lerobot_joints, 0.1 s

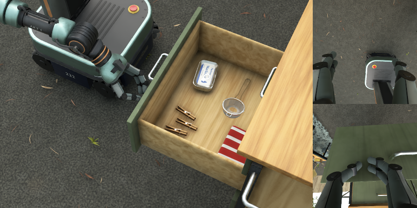R joints -19 37 102 26 -37 -78, 490 -407 147, 71 0 -71, 0 100 0, 12, tips 0 -15 145, 12 14 146, -12 14 146. L joints 6 0 109 0 -115 90, 432 237 192, 0 0 -100, 0 -100 0, 126, tips 0 75 145, 12 -74 147, -12 -74 147. Torso joints 536. Camera 894 -980 1305, -26 42 -87, 88 47 -3
{"right_j1.pos": -18.7, "right_j2.pos": 36.7, "right_j3.pos": 102.4, "right_j4.pos": 26.0, "right_j5.pos": -37.0, "right_j6.pos": -77.6, "right_grip.pos": 10, "right_thumb_x.pos": 0.0, "right_thumb_y.pos": -15.3, "right_thumb_z.pos": 145.4, "right_index_x.pos": 11.5, "right_index_y.pos": 14.0, "right_index_z.pos": 146.2, "right_middle_x.pos": -11.5, "right_middle_y.pos": 13.9, "right_middle_z.pos": 146.0, "left_j1.pos": 5.8, "left_j2.pos": -0.1, "left_j3.pos": 108.9, "left_j4.pos": -0.1, "left_j5.pos": -114.7, "left_j6.pos": 89.9, "left_grip.pos": 100, "left_thumb_x.pos": 0.0, "left_thumb_y.pos": 75.2, "left_thumb_z.pos": 145.4, "left_index_x.pos": 11.5, "left_index_y.pos": -74.1, "left_index_z.pos": 146.5, "left_middle_x.pos": -11.5, "left_middle_y.pos": -74.1, "left_middle_z.pos": 146.5, "t1.pos": 536.0}

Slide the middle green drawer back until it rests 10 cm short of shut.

{"right_j1.pos": -13.9, "right_j2.pos": 34.1, "right_j3.pos": 99.0, "right_j4.pos": 27.1, "right_j5.pos": -38.9, "right_j6.pos": -81.9, "right_grip.pos": 10, "right_thumb_x.pos": 0.0, "right_thumb_y.pos": -15.6, "right_thumb_z.pos": 145.5, "right_index_x.pos": 11.5, "right_index_y.pos": 14.4, "right_index_z.pos": 146.3, "right_middle_x.pos": -11.5, "right_middle_y.pos": 14.4, "right_middle_z.pos": 146.3, "left_j1.pos": 5.8, "left_j2.pos": -0.1, "left_j3.pos": 108.7, "left_j4.pos": -0.1, "left_j5.pos": -114.6, "left_j6.pos": 89.9, "left_grip.pos": 100, "left_thumb_x.pos": 0.0, "left_thumb_y.pos": 75.2, "left_thumb_z.pos": 145.4, "left_index_x.pos": 11.5, "left_index_y.pos": -74.1, "left_index_z.pos": 146.5, "left_middle_x.pos": -11.5, "left_middle_y.pos": -74.1, "left_middle_z.pos": 146.5, "t1.pos": 536.0}
